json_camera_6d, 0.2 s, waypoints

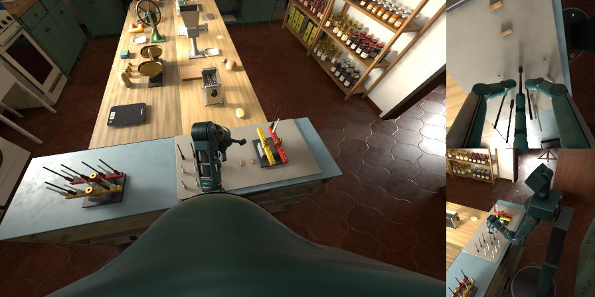R -14 26 737, 0 53 85, -64 65 -41, 20, tips 0 -18 152, 16 9 152, -16 9 152. Base. Camera 774, 0 -53 -85
{"arm": {"position": [-0.014, 0.026, 0.737], "rotation": [0.769, 0.541, -0.340, -0.639, 0.653, -0.407], "gripper": 0.020, "thumb": [0.000, -0.018, 0.152], "index": [0.016, 0.009, 0.152], "middle": [-0.016, 0.009, 0.152]}, "base": [0.000, 0.000, 0.000]}

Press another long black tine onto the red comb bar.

{"arm": {"position": [-0.014, 0.026, 0.737], "rotation": [0.769, 0.541, -0.339, -0.639, 0.653, -0.406], "gripper": 0.019, "thumb": [0.000, -0.018, 0.152], "index": [0.016, 0.009, 0.152], "middle": [-0.016, 0.009, 0.152]}, "base": [0.000, 0.000, 0.000]}
